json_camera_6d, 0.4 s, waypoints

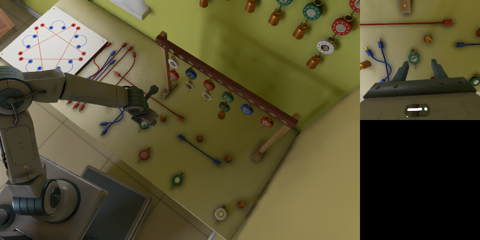R -133 -5 1117, 8 27 96, 84 50 -21, 59. Base. Camera 1131, -1 -36 -93
{"arm": {"position": [-0.133, -0.005, 1.117], "rotation": [0.534, -0.826, 0.183, 0.842, 0.498, -0.209], "gripper": 0.059}, "base": [0.000, 0.000, 0.000]}

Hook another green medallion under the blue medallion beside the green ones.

{"arm": {"position": [-0.155, -0.001, 1.151], "rotation": [0.536, -0.789, 0.300, 0.844, 0.498, -0.199], "gripper": 0.059}, "base": [0.000, 0.000, 0.000]}
